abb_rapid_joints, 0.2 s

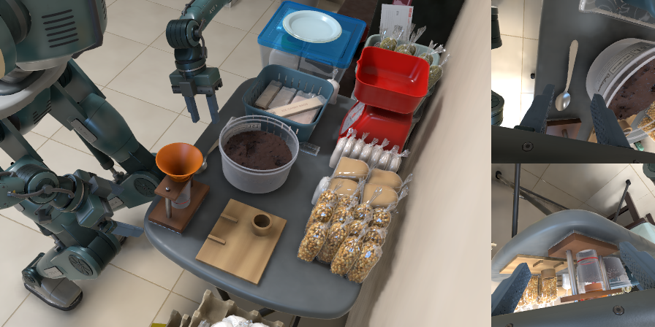R joints 23 77 -73 137 19 -27 32, 302 -165 73, 44 55 -71, -79 62 0, 110. L joints 60 53 -92 140 39 -80 -1, 326 143 99, 34 -11 -93, 94 0 34, 45. Torso joints 244. Base. Camera 718 -680 897, -22 66 -72, 91 40 9
T_ROB_R: MoveAbsJ [23.2,77.4,-73.0,137.2,19.3,-27.3,32.0], vmax, fine, tool0;
T_ROB_R: g_MoveTo 109.8;
T_ROB_L: MoveAbsJ [60.4,52.9,-92.0,139.6,38.9,-80.4,-1.0], vmax, fine, tool0;
T_ROB_L: g_MoveTo 45.5;
Set_torso [243.6];
Set_base [0.0,0.0,0.0];

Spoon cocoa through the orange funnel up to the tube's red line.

T_ROB_R: MoveAbsJ [23.3,77.3,-73.0,137.2,19.4,-27.3,32.0], vmax, fine, tool0;
T_ROB_L: MoveAbsJ [60.2,52.6,-92.4,139.4,38.2,-80.3,-1.2], vmax, fine, tool0;
Set_base [0.0,-0.1,0.0];
